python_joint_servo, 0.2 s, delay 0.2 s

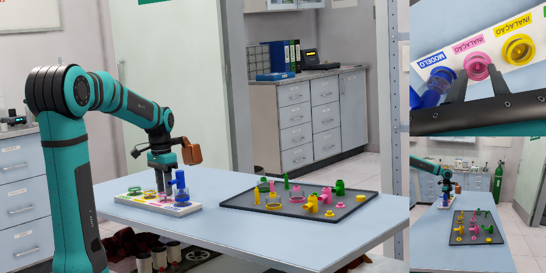R joints -22 -6 117 0 69 36, 534 192 59, 0 0 -100, 25 97 0, 38. Camera -708 -1081 530, 74 65 -17, 64 -76 -8
arm.servo_j([-0.385, -0.109, 2.042, 0.000, 1.207, 0.636])
arm.gripper.move(0.038)

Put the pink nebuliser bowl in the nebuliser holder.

arm.servo_j([-0.385, -0.105, 2.049, 0.000, 1.197, 0.712])
arm.gripper.move(0.034)
